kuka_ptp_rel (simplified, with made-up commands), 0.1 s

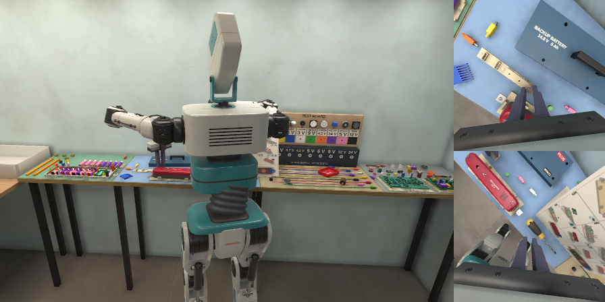R joints 89 18 -81 117 -87 98 -106, 325 -21 169, 0 0 -100, 43 -90 0, 12. L joints 92 44 -112 90 92 -70 74, 499 260 27, 0 -1 -100, 49 -87 0, 18. Torso joints 381. Base. Camera -1049 264 712, 91 -23 -35, -24 -97 2

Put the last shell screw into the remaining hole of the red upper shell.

L: PTP_REL {A1 -0.02, A2 -0.08, A3 0.02, A4 -0.06, A5 -0.01, A6 -0.01, A7 0.00}
L: GRIP(11.7)
